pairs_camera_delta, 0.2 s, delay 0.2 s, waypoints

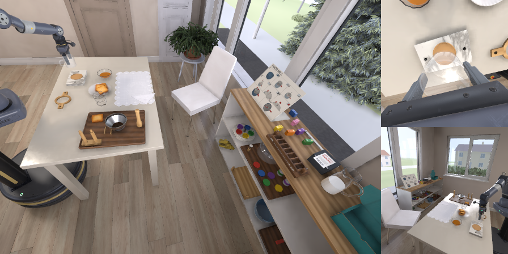R -988 -544 1365, -12 66 75, 27 74 -61, 83. Base. Camera 942, 11 -66 -74

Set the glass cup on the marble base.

position x=-4 y=+52 z=+59 rotation rx=+0.1 ry=+0.0 rz=+0.0 grip=-11 | base forward=+0 left=+0 turn_left=+0.0
